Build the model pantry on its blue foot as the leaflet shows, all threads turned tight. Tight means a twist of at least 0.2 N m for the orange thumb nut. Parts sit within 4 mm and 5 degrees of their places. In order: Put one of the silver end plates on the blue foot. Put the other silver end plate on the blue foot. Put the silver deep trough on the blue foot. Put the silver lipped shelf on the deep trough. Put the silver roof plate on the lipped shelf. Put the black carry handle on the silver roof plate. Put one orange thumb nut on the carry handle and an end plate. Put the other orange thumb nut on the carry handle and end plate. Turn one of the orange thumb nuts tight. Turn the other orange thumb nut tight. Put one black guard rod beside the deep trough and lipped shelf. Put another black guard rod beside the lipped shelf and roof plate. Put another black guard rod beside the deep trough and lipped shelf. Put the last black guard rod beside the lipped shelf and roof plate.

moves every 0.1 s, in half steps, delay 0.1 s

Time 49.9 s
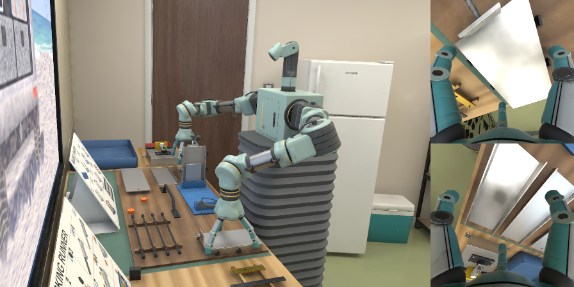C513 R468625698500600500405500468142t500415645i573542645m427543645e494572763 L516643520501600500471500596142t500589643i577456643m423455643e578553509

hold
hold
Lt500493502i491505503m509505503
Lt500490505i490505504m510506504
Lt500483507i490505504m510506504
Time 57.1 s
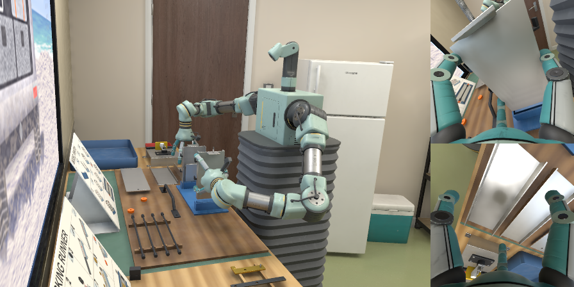C513 R468625698500600500405500468142t500415645i573542645m427543645e494572763 L497608590471501596596501529134t500576649i564459646m438461646e584611529

L502514500
L502512500
L502512500
L502510501
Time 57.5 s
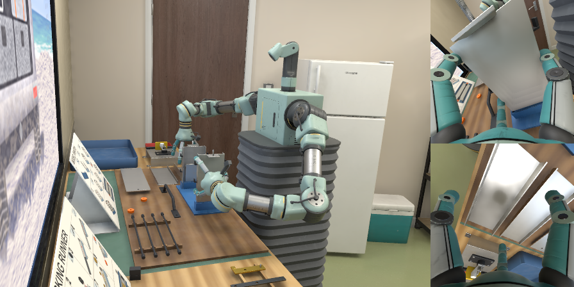C513 R468625698500600500405500468142t500415645i573542645m427543645e494572763 L497611590471501596596501528134t500576649i564459646m438461646e584612529

L502508501
hold
hold
hold
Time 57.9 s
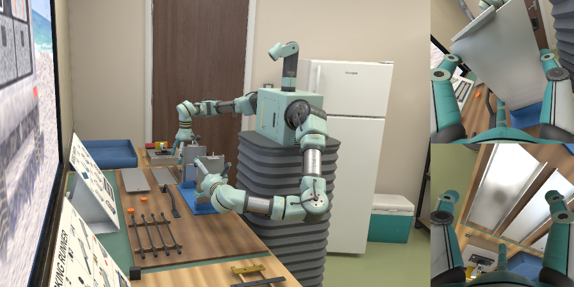C513 R468625698500600500405500468142t500415645i573542645m427543645e494572763 L497613590471501596596501529134t500576649i564459646m438461646e584613530

hold
L502502500
L502510500
L502514500
L502516501
L502516501
